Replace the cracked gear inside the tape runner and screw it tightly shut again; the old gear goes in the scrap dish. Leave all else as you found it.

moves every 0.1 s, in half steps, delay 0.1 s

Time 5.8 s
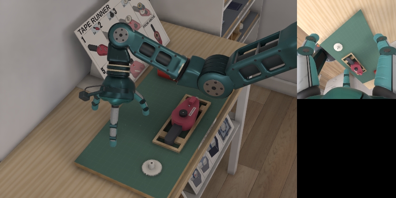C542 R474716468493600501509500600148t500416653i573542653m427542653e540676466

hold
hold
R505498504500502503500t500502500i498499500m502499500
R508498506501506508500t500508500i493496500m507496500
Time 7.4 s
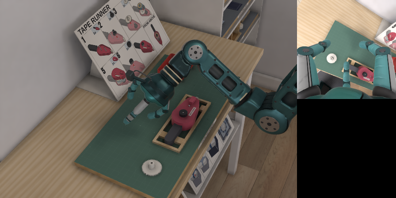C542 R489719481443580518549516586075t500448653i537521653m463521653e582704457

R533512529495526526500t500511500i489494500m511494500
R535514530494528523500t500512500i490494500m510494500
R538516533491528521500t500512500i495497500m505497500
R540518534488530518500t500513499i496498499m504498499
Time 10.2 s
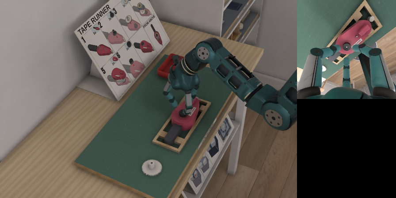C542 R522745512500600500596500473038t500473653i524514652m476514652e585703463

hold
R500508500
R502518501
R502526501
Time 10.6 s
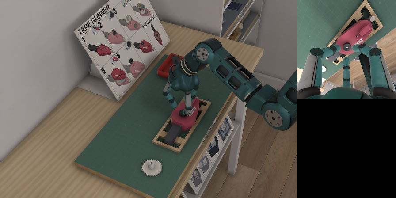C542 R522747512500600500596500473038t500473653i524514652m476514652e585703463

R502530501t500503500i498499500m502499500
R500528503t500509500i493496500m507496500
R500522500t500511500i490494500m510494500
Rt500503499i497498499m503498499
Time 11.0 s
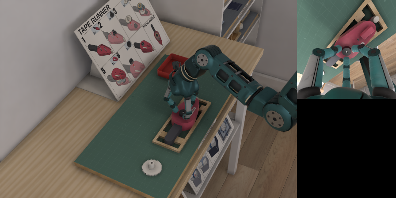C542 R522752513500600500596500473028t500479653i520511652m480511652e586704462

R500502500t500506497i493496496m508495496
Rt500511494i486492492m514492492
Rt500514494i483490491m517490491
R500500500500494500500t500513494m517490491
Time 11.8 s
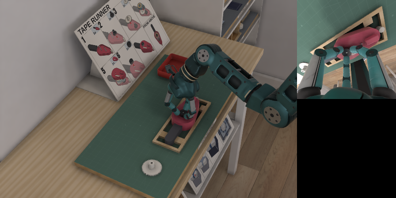C542 R522753512500600500598500519021t500482652i517510651m483510651e583702467

R500500503500404500500
R500500503498404499500
R499500502498404499500
R499500502500410500500t500510496i488493494m513492494
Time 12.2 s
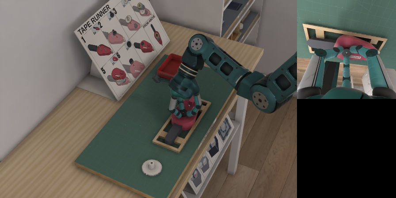C542 R522753512500600500561500579021t500482652i517510651m483510651e576697476

R500500500500444500500t500503499i496498498m505497498
R500500500498488499500t500499500i501500500m499500500
R499502502498544499500t500499500
R500502503501588498500t500498500i501501500m499501500
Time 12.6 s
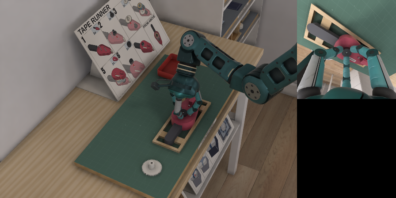C542 R522753512500600500553500585025t500480652i518510652m481511652e575696478

R502502501501608498500t500498500i502501500m499501500
R501500498500612500500t500498500i503501500m498501500
R500500497500612503500t500499499i501501500
R498500499502612501500t500502500i499500501m502499500
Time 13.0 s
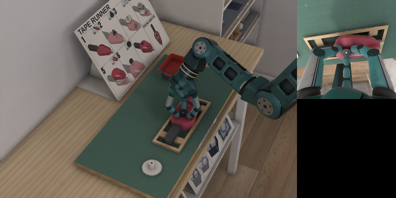C542 R522753513500600499598500520030t500477652i520511652m479512652e583702467

R500500500500612500500t500504500i497499501m503498500
R500500500502604501500
R498500499502566501500t500499500i496498500m504498500
R498500499502516501500t500503499i496498498m504498498
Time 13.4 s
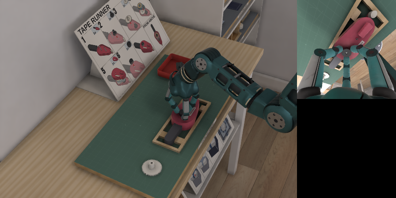C542 R522753513500600500589500455025t500480652i519511653m481511652e586704461

R501500498501458498500t500509496i489493494m511494495
R501500498501412498500t500514493i482490489m517490490
R500500500500392500500t500514493i481489489m518490490
R499500502499388502500t500513494i482490490
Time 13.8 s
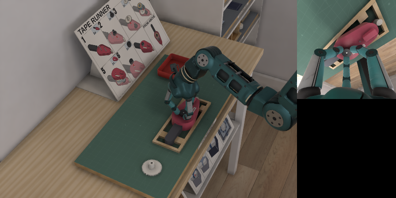C542 R522753512500600500600500502022t500482651i517510652m483510652e585703465

R499498502500386500500
R499498502500386500500
R499500502498388499500
R499498502498396499500t500510496i487492493m513493493
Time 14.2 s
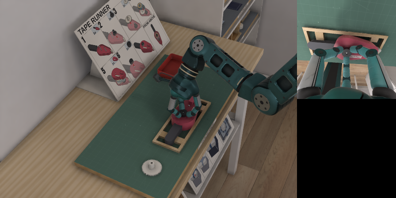C542 R522753512500600501565500576021t500482651i517510652m483510652e577697475

R499498502498434499500t500503499i495497498m505497498
R500498503498484499500t500499500i501500500m499500500
R502500501500542500500t500499500i501501500
R502500501501588498500t500499500i502501500m499501500
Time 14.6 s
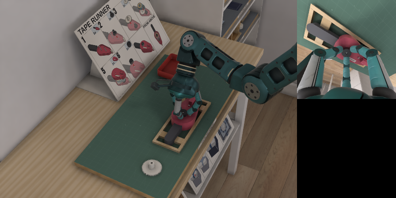C542 R522753512500600500546500589025t500480652i518510652m481511652e573695479

R500500500500608500500t500498500i502501500m499501500
R500500500500612500500i502501500m498501500
R501500498500612500500t500499499
R501500498500612500500t500502500i498499500m502499500
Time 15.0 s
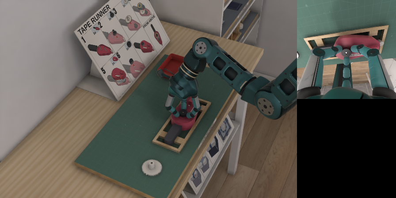C542 R522753513501600499598500519029t500478652i520512652m480512652e583702467

R501502498502612501500t500503500i496498500m504498500
R498500499502604501500t500503501
R498500499502564501500t500498500i499499500m501499500
R498500499500516500500t500504498i493496497m506496497
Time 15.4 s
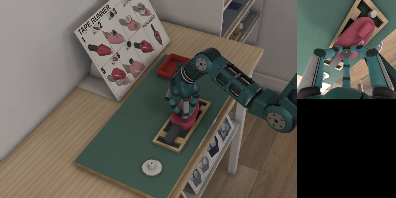C542 R522753513499600500588500452026t500479653i519511653m481511653e586704460

R500502500501458498500t500510495i487492493m513492493
R500502500501412498500t500508497i489494495m510494495
R500500500500392500500t500508497i489494494m512493494
R500500500500386500500t500509496i487493493m513492493
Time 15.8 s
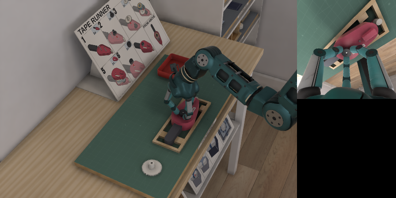C542 R522753512500600500600500502023t500480651i517510652m483510652e584703465

R500500503500386500500t500511495i485491492m515491492
R500500503497386500500t500512495i483491491m516491491
R499500502498388499500t500513494i483490490m517490490
R499498502498396499500t500510496i487493493m513492493
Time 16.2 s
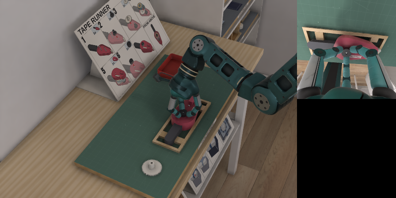C542 R522753512500600501565500576022t500481651i516509652m483510651e577697476

R500498500498436499500t500503499i496497498m505497498
R500500500498484499500t500499500i501500500m499500500
R500500500500542500500t500499500i501501500m499501500
R502500501500588500500t500498500i501501500m499501500
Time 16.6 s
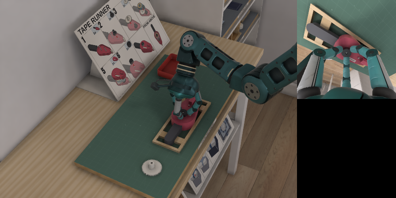C542 R522753512500600500553500585026t500479652i518510652m481511652e575696478

R502500501500608500500t500498500i502501500m499501500
R500500500500612500500
R500500497500612500500
R500500497500612500500t500501501i498499501m502499501
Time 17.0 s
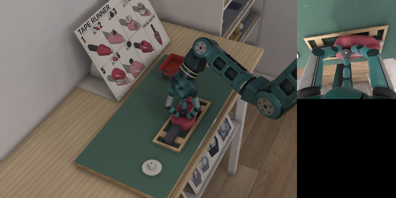C542 R522753513501600499598500519029t500477652i520511652m480512652e583702467

R501500498502612501500t500503501i497498501m503498501
R500500500502604501500t500504500i496498500m504498500
R498500499502564501500t500505500i495497500m505497500
R498500499501516498500t500503499i495497498m505497498
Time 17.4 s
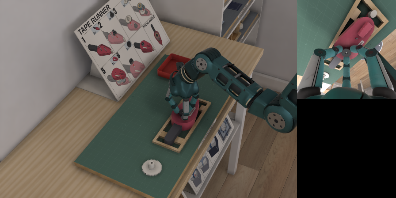C542 R522753512499600500588500452024t500480653i518510653m482510653e586704460

R500502500501458498500t500508496i488493493m512493493
R500502500500412500500t500514493i481489488m519489489
R500500500500392500500t500515492i480489488m519489488
R499498502500388500500m519489489
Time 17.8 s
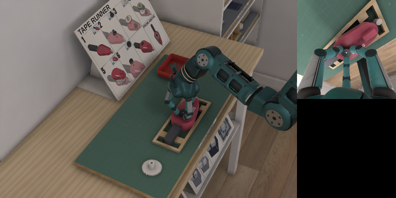C542 R522753512500600500600500502021t500481652i516509652m483510652e584703465

R499498502500386500500t500514493
R499498502500388500500
R499498502497388500500
R499498502497396500500t500511495i486492492m514492492
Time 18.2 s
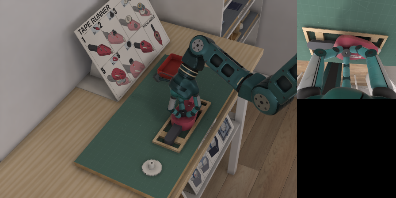C542 R522753512500600500565500576021t500481652i516509652m484510652e577697476

R499498502500434500500t500504499i495497498m505497498
R500498500501476498500t500499500i501500500m499500500
Rt500499500i501501500
Rt500498500i501501500m499501500
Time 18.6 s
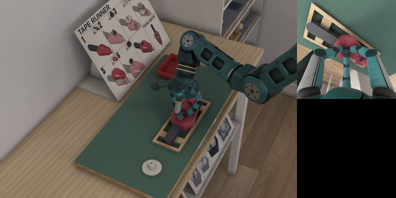C542 R522753512499600500540500592025t500479652i518510653m482510653e573695479

Rt500498499i502501499m499501499
Rt500497499i503502499m497502499
Rt500498500
R502500501500508500500m498501500
R502500501500546500500t500499501i502501501
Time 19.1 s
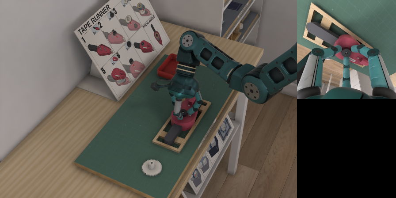C542 R522753512500600500541500591032t500476652i521512652m479512652e573695479

R502500501500588500500
R501500498499608502500t500499500
R501500498499610502500
R500500497500612500500
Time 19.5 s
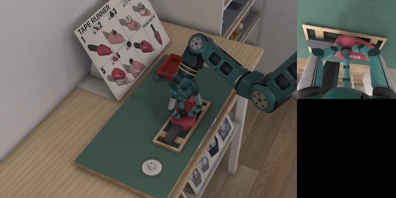C542 R522753513500600500582500557033t500475652i522513653m479512652e579699473

R498500499501612498500t500503500i497498500m501499501
R498500499502612501500t500508500i495497500m506496501
R498500499502604501500t500505500m506497500
R500500500502564501500t500505500i495497500m505497500
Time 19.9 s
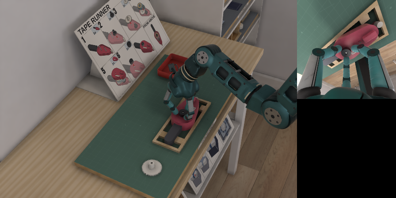C542 R522753512500600499595500468026t500479653i519511653m481511653e586704461

R500500500502516501500t500501500i498499499m502499499
R500500500501458498500t500505498i493496497m507496497
R500502500501412498500t500509496i488493494m512493494
R500500500500390500500i489494494
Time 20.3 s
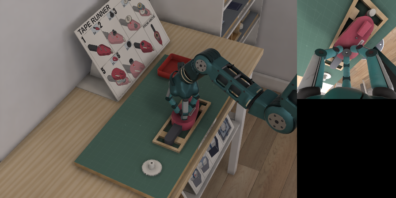C542 R522753512500600500593500463024t500480653i518510653m482510653e586704461

R502500501500386500500t500509496i488493494m513493494
R499500502499388502500t500510495i487493493m514492493
R499498502497388500500t500511495i487492493m514492492
R499498502498386499500
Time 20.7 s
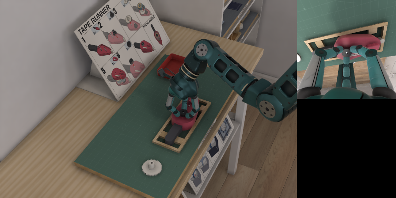C542 R522753512500600500586500552022t500481652i517510652m483510653e579699473

R499498502498394499500t500508497i490494495m511494495
R499498502498434499500t500503499i497498499m504498499
R500498500498484499500t500499500i501500500m499500500
R500498500500542500500t500499500i501501500
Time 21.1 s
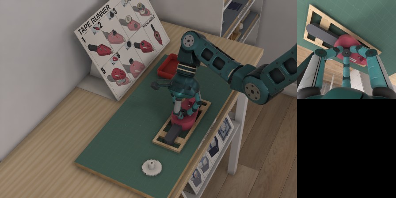C542 R522753512500600500541500591023t500481653i517510653m482510653e573695479

R502500501500588500500t500498500i502501500m499501500
R500500500500608500500t500498500i502501500m499501500
R500500500500612500500t500496500i504502500m496502500
R501500498500612500500
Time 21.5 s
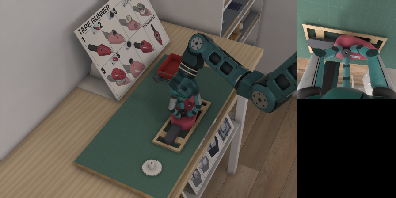C542 R522753513500600500587500549028t500478653i520511653m480511653e581701470

R501500498500612500500t500504500i497498500m504497499
R500500497502612501500
R498500499502604501500t500506500i495497500
R498500499502564501500t500501500i498499500m501500500
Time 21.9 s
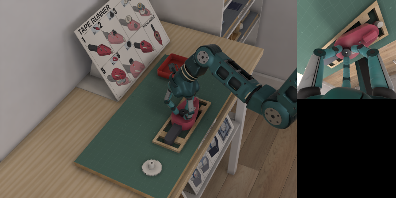C542 R522753512500600499597500478026t500479653i519511653m482511653e585704463

R500500500500516500500t500505497i494497497m505497497
R501502498501458498500t500509496i489494494m511494495
R500502500501412498500t500510495i487493493m513493493
R500500500500392500500m513493494
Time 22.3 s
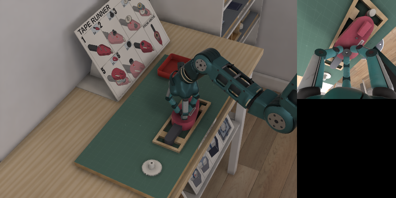C542 R522753512500600500596500472022t500481652i517510652m483510652e585704463

R500500500500388500500t500510496i486492493m514492493
R499498502500386500500
R499498502497386500500
R500498503497388500500
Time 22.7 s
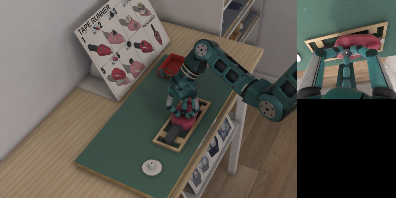C542 R522753512500600501585499552022t500481652i517510652m483510652e579699473

R499498502498396499500t500508497i490494495m510494495
R499498502498434499500t500503499i497498499m504498499
R500498500498484499500t500499500i501500500m499500500
R502500501500542500500i501501500
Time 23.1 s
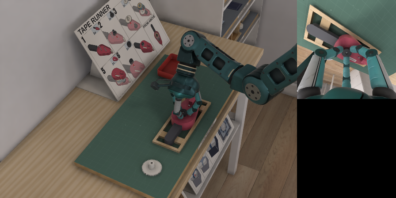C542 R522753512500600500541500591023t500481653i517510652m482510653e573695479

R502500501500588500500t500498500i502501500m499501500
R500500500500608500500t500498500i502501500m498501500
R500500500500612500500t500497499i503502499m497502499
R501500498500612500500
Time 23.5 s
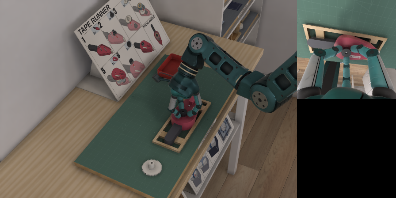C542 R522753513500600500587500549028t500478653i520511652m480511653e581701470

R500500497500612500500t500504500i497498500m503498500
R500500497500612500500t500504501i495497501m505497501
R498500499502604501500t500504501m507496501
R500500500503564500500t500500499i501500500m504498500
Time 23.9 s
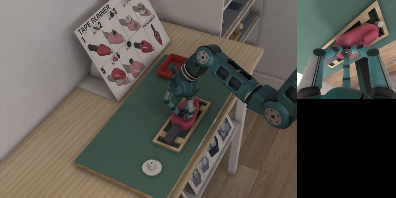C542 R522753512500600499597499477026t500479653i519511652m481511652e585704463

R500502500501516498500t500505498i495497497m505497497
R500502500501458498500t500509496i489494494m509495494
R500502500500412500500m509495495
R502500501500392500500i489493495m509495495
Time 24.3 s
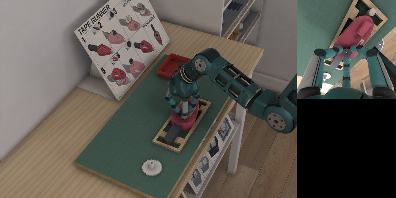C542 R522753512501600500596499472023t500481652i518510652m483510652e585704463

R502500501500388500500t500509496i488493494m511494494
R499500502499386502500t500510496i487492494m512493494
R499498502497386500500t500511495i487492493m513493493
R499498502498386499500
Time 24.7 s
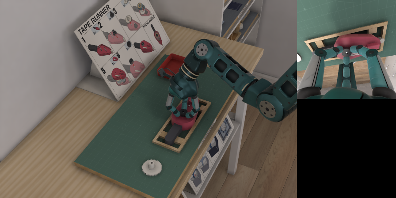C542 R522753512500600500586500552022t500481652i517510652m483510652e579699473

R499498502498394499500t500508496i490494495m510495495
R499498502498434499500t500503499i497498499m503498499
R500498500498484499500t500499500i501500500m499500500
R500500500500542500500t500499500i501501500
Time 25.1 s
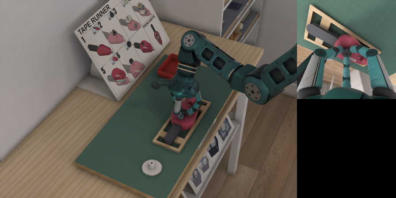C542 R522753512500600500542500591023t500480652i517510652m483510652e573695479

R500500500500588500500t500498500i502501500m499501500
R500500500500608500500t500498500i502501500m499501500
R500500500500612500500t500497500i503501500m498501500
R501500498500612500500
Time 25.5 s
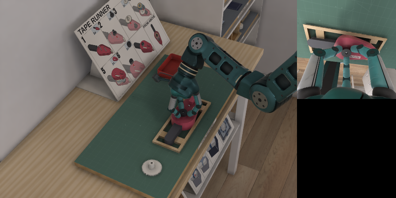C542 R522753513500600500587500549029t500478652i520511652m480511652e581701470

R501500498500612500500t500503500i498499500m503499500
R501500498500612500500t500505500i496498500m504498500
R498500499502604501500t500505500m504498500
R498500499503566500500t500500499i496498500m504497500
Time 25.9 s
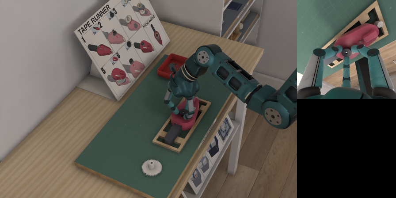C542 R522753513500600499597500478026t500479653i519511652m481511653e585704463

Rt500503499i498499499m503498499
Rt500507497i492496496m508495496
R499502502500500500500t500511496i488493493m513493493
R500500500t500511495i486492493m514492492
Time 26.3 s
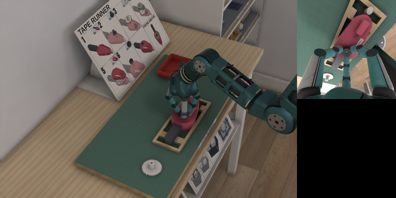C542 R522753512500600500587500451023t500481652i518510652m483510653e586704460

R500500500500492500500
R500500500500454500500
R502500501500412500500
R502500501500392500500t500510496
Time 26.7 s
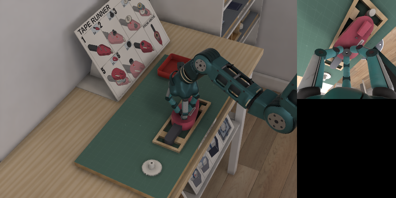C542 R522753512500600500593500463022t500481652i517510652m483510652e586704461

R500500500500388500500
R499500502500386500500
R499500502498386499500
R499500502498388499500
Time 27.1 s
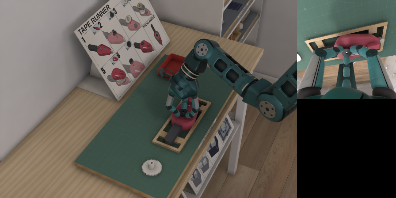C542 R522753512500600501585500552022t500481652i517510652m483510652e579699473

R499500502498396499500t500507497i490494495m510494495
R499500502498434499500t500503499i497498499m504498499
R499500502498484499500t500499500i501500500m499500500
R500500500498542499500t500499500i501501500
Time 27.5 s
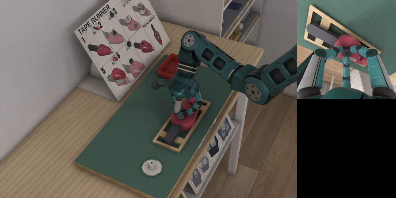C542 R522753512500600500541500591023t500481652i517510652m482510653e573695479

R502500501500588500500t500498500i502501500m499501500
R502500501500610500500t500498500i502501500
R500500500500612500500t500497500i503502500m497501500
R500500497500610500500i502501500
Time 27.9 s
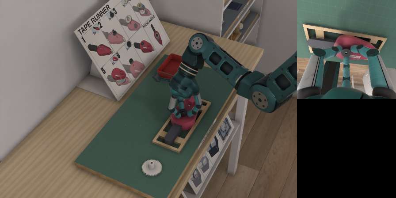C542 R522753513500600500582500557028t500478653i519511652m481511653e579699473

R500502497500612500500t500503500i498499501m503498500
R501502498501612498500t500505500m505497500
R500500500503604500500t500505500i496498500
R500498500502564501500t500500499i495497500m501499500
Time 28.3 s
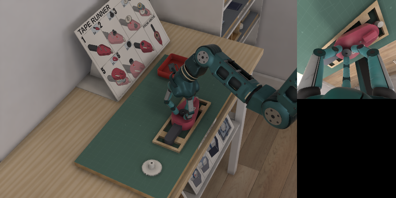C542 R522753512501600499595499468026t500479653i519511653m482511653e586704461

R500500500502516501500t500502499i498499499m503498499
R500502500500458500500t500506498i493496497m508495496
R500502500501412498500t500510497i489494494m512493494
R500500500500392500500m512493494
